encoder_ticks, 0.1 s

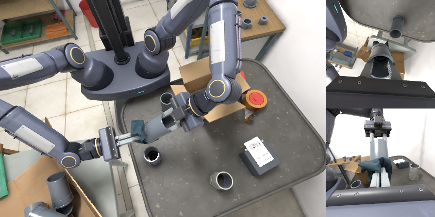R joints 16 47 23 101 59 60 50, 456 31 287, -9 99 -8, 99 8 -9, 3. L joints 30 21 32 96 15 67 -80, 449 140 330, -1 -70 -71, 96 18 -20, 38. Torso joints 488. Base. Camera 630 118 867, -40 4 -91, 22 97 -5
2233,2583,2314,3196,2718,2733,2612,3,2386,2283,2416,3142,2218,2811,1143,38,488,0,0,2048

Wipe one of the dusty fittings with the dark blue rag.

2244,2574,2326,3224,2741,2705,2566,0,2338,2272,2352,3146,2250,2808,1451,52,488,0,0,2048
